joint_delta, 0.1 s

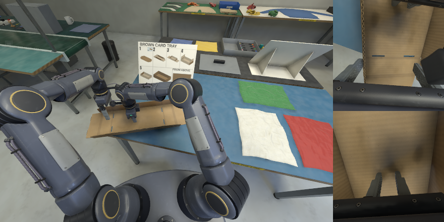R joints -29 65 18 65 -34 69 -36, 493 133 15, 0 0 -100, 100 4 0, 28. L joints 10 40 13 73 -28 81 -77, 522 268 74, -19 0 -98, -98 -3 19, 110. Torso joints 397. Base. Camera 47 -8 624, 62 -8 -78, -13 -99 0

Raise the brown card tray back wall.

R502508496503498490503499 L504486502537504487504499 T499 B500500500
